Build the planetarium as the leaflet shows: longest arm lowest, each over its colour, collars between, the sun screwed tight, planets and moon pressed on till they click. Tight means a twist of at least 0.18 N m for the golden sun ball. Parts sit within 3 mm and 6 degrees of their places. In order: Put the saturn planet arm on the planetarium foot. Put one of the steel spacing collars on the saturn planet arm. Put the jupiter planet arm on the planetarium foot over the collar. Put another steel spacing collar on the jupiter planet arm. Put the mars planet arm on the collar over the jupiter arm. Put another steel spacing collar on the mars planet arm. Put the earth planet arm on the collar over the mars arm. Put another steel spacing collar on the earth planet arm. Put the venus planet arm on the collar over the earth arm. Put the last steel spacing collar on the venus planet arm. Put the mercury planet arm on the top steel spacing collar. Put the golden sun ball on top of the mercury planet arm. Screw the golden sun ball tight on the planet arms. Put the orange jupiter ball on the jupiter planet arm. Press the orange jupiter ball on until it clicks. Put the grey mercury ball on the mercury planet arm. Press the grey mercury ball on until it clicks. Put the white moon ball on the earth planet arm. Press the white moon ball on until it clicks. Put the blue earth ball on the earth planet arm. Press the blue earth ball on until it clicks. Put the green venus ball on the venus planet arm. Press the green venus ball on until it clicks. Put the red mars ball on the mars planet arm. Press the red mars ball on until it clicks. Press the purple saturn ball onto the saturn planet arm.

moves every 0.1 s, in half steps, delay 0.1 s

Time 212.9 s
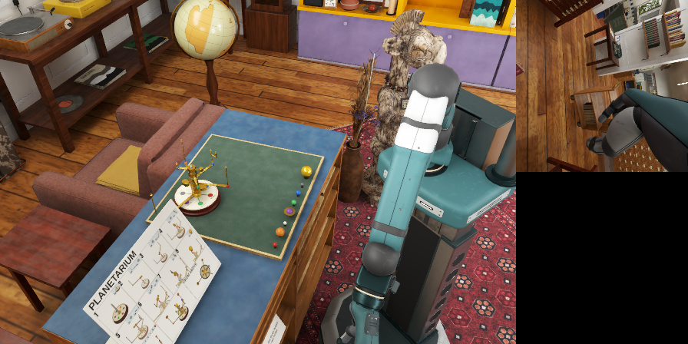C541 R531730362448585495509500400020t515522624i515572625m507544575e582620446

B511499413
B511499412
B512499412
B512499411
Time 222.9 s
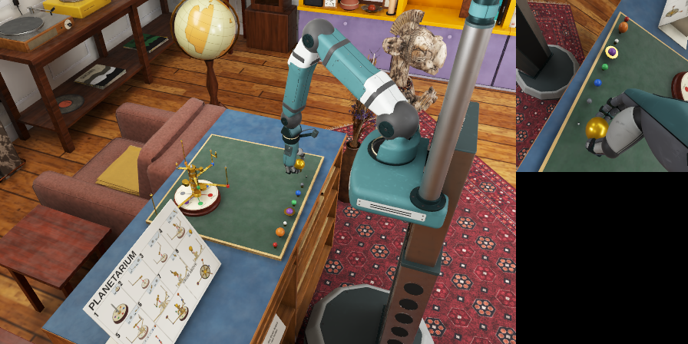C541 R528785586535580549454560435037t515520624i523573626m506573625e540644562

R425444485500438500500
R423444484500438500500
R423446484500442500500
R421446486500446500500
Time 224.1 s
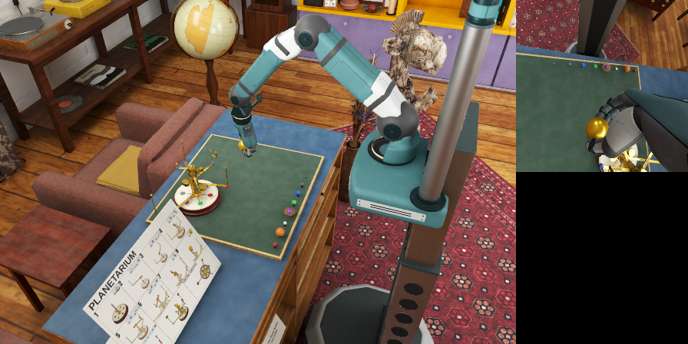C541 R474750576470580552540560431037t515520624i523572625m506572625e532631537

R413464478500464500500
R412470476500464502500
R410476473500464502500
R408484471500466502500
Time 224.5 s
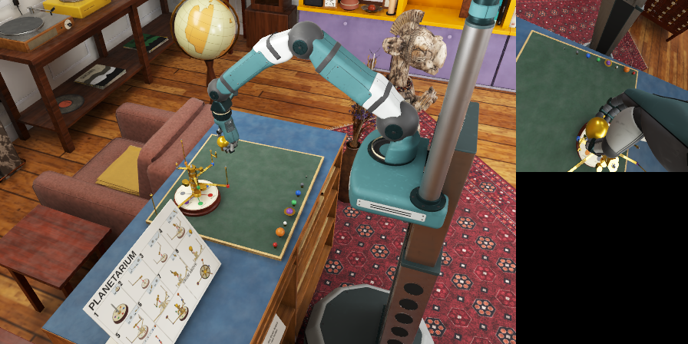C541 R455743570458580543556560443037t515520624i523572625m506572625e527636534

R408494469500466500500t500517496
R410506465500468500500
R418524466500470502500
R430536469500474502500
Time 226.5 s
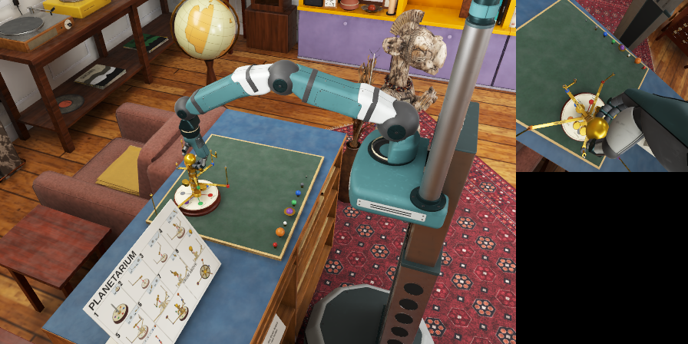C541 R430754560451580534566560455037t514520624i524572625m506572625e513660530

R489504491500614500500
R486504493500618502500
R486504497500618506500
R488504499499618510500
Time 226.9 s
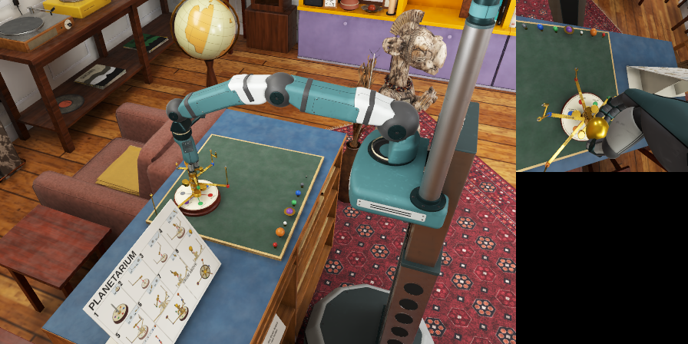C541 R430754560491580560510561421037t514520624i524572625m506572625e510671529

R488502501499618514500
R490502505497618518500
R489502507495618518500
R491502509491618515500
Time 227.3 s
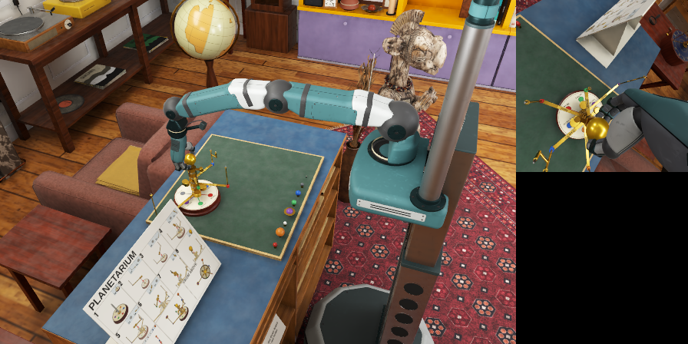C541 R429754560526581552449557436037t513520624i524572625m506573626e510675530

R493502512489618513500t504516497m501491497
R495502514487616511500
R497502514485616509500
R499502514483618507500
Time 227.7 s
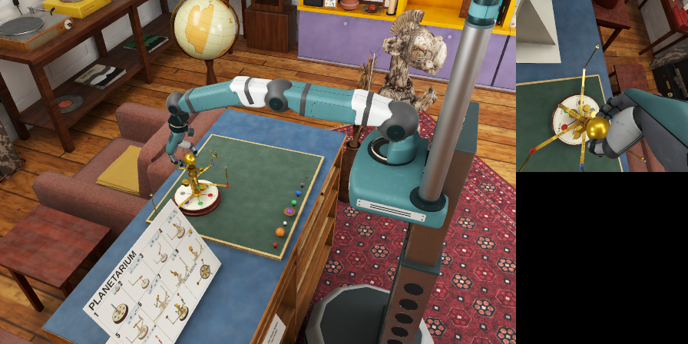C541 R429754561548587506413548500037t514521624i524573625m507573626e511676534

R501502512484618503500
R503502512484618499500
R505502510484618495500
R507502509487618491500
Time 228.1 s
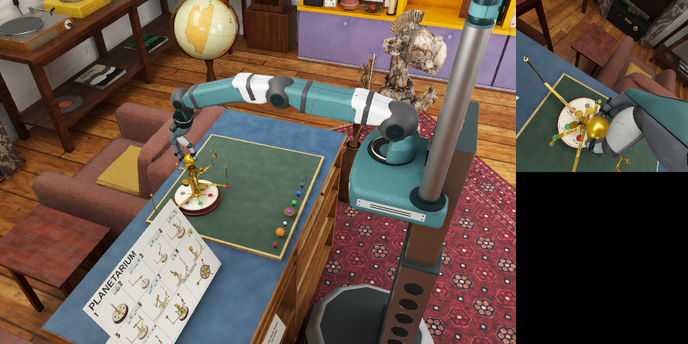C541 R429754561533585459441553561037t515521624i524573625m507573625e512675537

R508502507489618489500
R510502503491618489500
R510502499494618494500
R512500495496618496500
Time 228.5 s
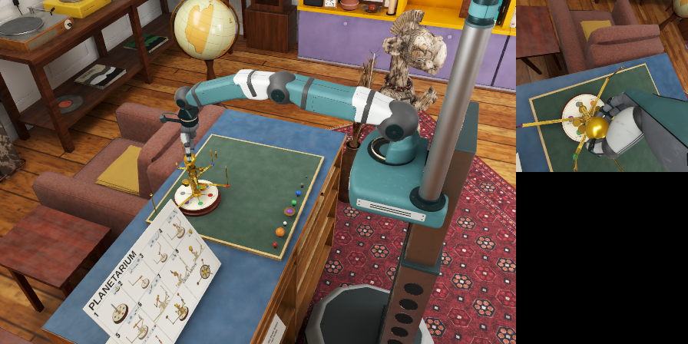C541 R429754561493580440507560580037t515520624i524572625m507572625e513669538

R513500493498618498500t503517496m499492498
R511500491498618498500
R509500489500618500500
R505500486500618500500
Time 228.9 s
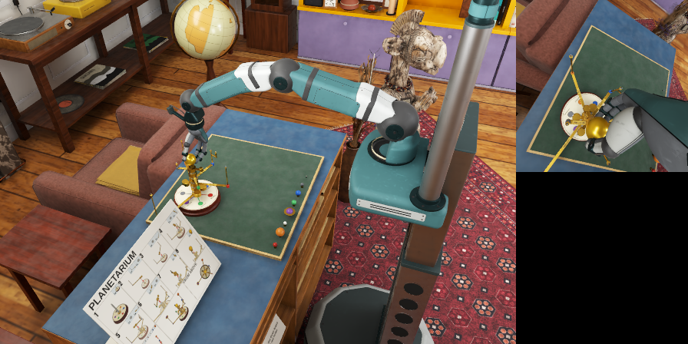C541 R430754561451580465565560547037t516520624i524572625m506572625e515659535

R503500486500618500500
R501502486500610500500t500513498i499494499m500494499
R501502492500572500500t500504500i500498500m500498500
Rt500499500i500501500m500501500
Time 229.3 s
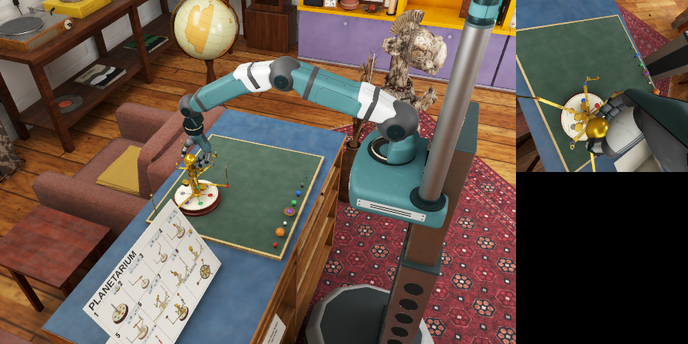C541 R430754560440580504580560495038t517520624i524572625m506572625e515658532

Rt500497500i500503500m500503500
Rt500495500i500505500m500505500
R500502500500500500500t499495500i500506500m500506500
R500502500t499497500i500504500
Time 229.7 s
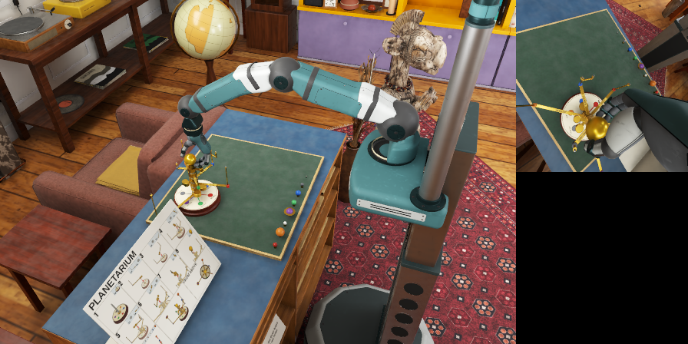C541 R430754560440580507579560491047t516515625i524577625m506577625e514658532

hold
hold
hold
R500498506500454500500t499501500
R497494510500406500500
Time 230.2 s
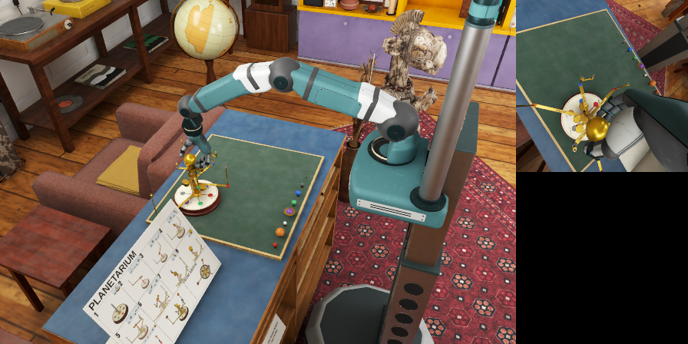C541 R430754560440580500580560499051t516514625i524579625m506580625e514658532

R497494514500382500500
R495498512500382500500
R493502510500382500500
R490502505500382502500
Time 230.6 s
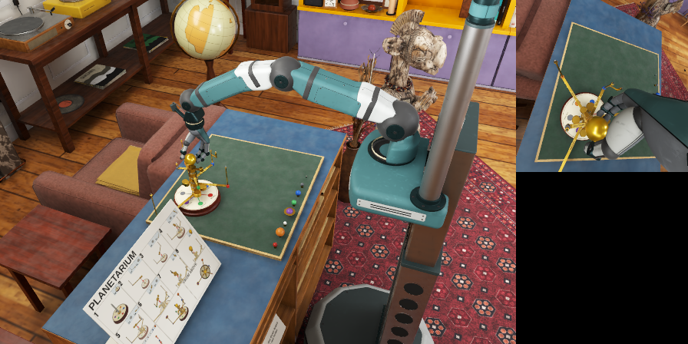C541 R430753561460580455554560559050t515515625i524579625m506580625e515661536

R490502503500382502500
R490502503502382502500
R490502501504382506500
R490502497507382511500
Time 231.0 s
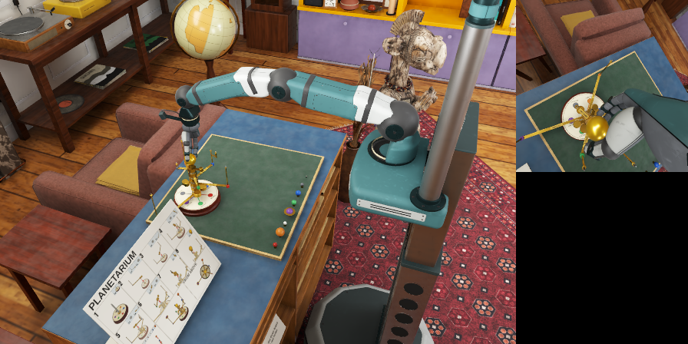C541 R429753561505580441491560580050t515515625i524579625m506580625e513672538

R490500493511380513500
R493500491513382511500
R493500491515382509500
R495502490518382505500
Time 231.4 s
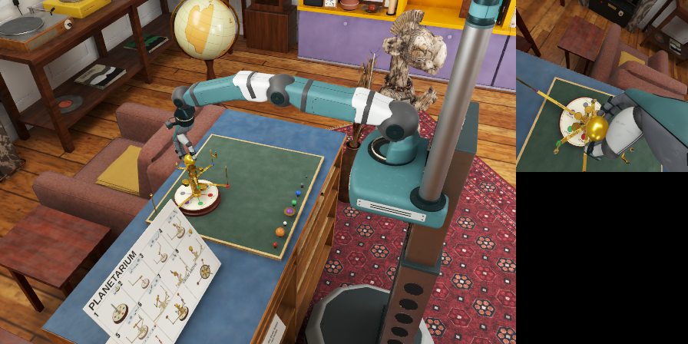C541 R429753561537586463434552555050t515515625i524579625m506580625e512674537

R497502488518384501500
R499502488516384499500
R501502488516384495500
R503502488515382491500
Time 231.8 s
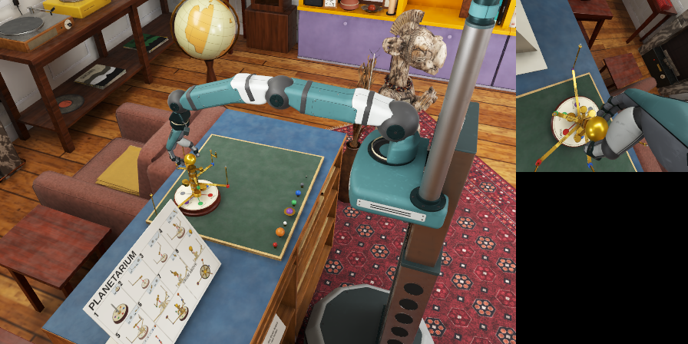C541 R429753560546587518414549485050t515515625i524579625m506580625e511673533

R505504490513382489500
R507504490511384487500
R509504493507382482500
R510502497505382482500
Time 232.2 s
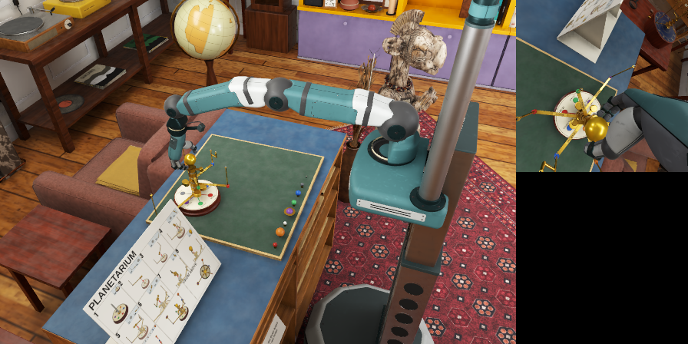C541 R429753560522581555457558431050t515515625i524579625m506580625e510674530

R510504499503382484500
R510500501501382486500
R512500503501382492500
R512502505500382496500
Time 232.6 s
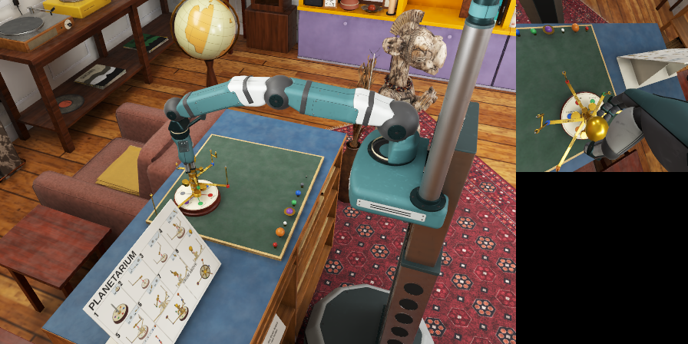C541 R429753560485580559519560423050t515515625i524579625m506580625e510671529

R510506507500382498500
R507510509500390500500t500505500i500495500m500495500
R504510506500428500500
R502504502t500505500i500495500m500495500
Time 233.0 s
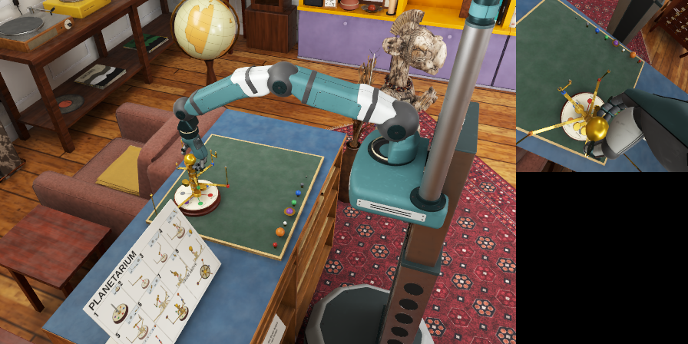C541 R430754560447580529570560462043t515518625i524576625m506576625e513660530

Rt500505500i500495500m500495500
Rt500500499i500496500m500495500
R500502500i500501500m500498500
R500502500500500500500t500508498i499497499m500498499
Rt501518497i499494499m500495498
R500502500500508500500t502523495i499490498m500491497
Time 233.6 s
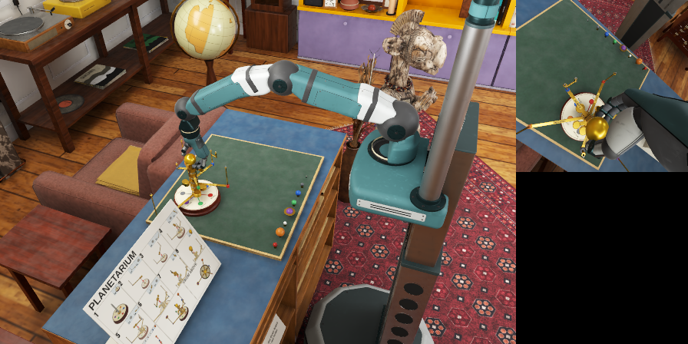C541 R430754560447580528571560463040t515518624i524574625m506573625e513660530

R498502496500546500500
R495502492500590500500i499489498m500490497
R491502491500614500500
R490502493500620500500m499490497
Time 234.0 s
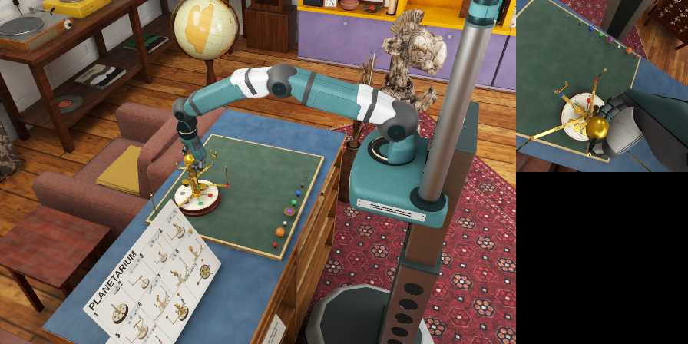C541 R430754560458580543556560443037t515521624i524573625m507573625e512663529

R490502495500618506500i498490498
R490502497501618510500
R490502501499618514500
R490502503497618518500
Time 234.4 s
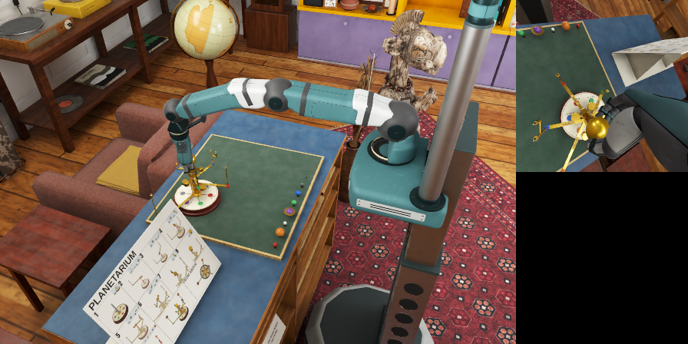C541 R429754560502580561493561421037t514520624i524572625m506573625e510674529

R492500505495618518500
R493500508491618517500
R493500510489618513500
R493500510487616511500t506520496m500489496
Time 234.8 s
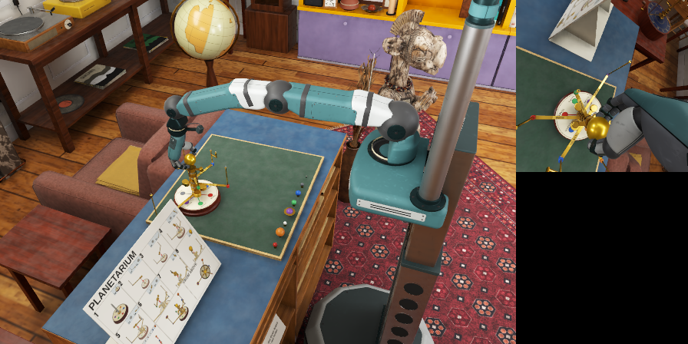C541 R429754560541584535425553461037t513521624i524573625m506574626e511675532

R495502512485616509500
R497502512485618507500
R499502512484618503500
R501502510484618499500
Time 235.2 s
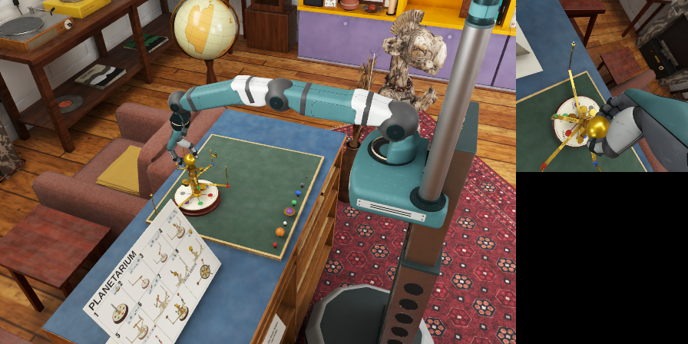C541 R429754561547587486417549526037t515522624i524574626m506574626e512676536

R503502510486618495500
R505502508486618493500
R506502506489616491500
R508502505491618489500
